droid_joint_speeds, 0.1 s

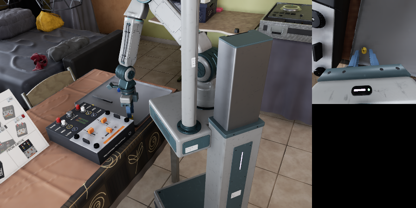R joints -23 46 29 131 -72 21 -123, 301 274 44, 0 1 -100, 85 -53 0, 29. Torso joints 548. Base. Camera -800 528 842, 78 -28 -56, -37 -93 -6

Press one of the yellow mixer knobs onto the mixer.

[-0.19, 0.13, -0.23, -0.04, -0.32, -0.15, 0.32, 0.73, 0.000, 0.000, 0.000, 0.00]
